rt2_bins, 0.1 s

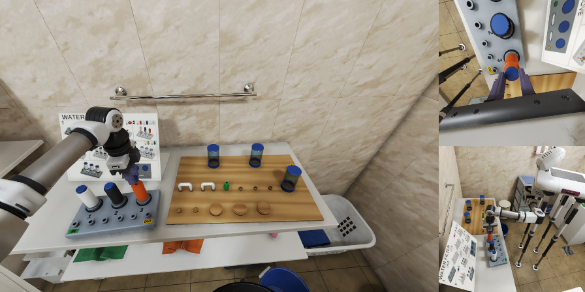R 506 436 983, 0 0 -100, 88 48 -1, 28. Base. Head 20 39. Camera 250 29 1428, 73 27 -63, 34 -94 0

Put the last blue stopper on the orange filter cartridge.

0 128 128 126 128 128 128 207 128 128 128 128 128
